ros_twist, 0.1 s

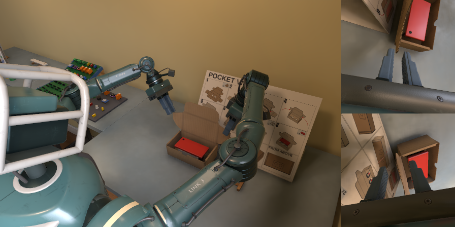R 590 -195 138, -16 28 -95, -99 -1 17, 39. L 578 62 131, -10 -59 -80, -99 -4 16, 15. Base. Camera -78 -476 744, 62 51 -60, 59 -80 -7

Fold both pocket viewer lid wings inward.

right_twist: {linear: {x: -0.018, y: 0.011, z: -0.061}, angular: {x: 0.00, y: 0.00, z: 0.00}}
right_gripper: {position: 0.016}
left_twist: {linear: {x: 0.000, y: -0.035, z: -0.052}, angular: {x: 0.00, y: 0.00, z: 0.00}}
left_gripper: {position: 0.015}
cmd_vel: {linear: {x: 0.000, y: 0.000}, angular: {z: 0.00}}
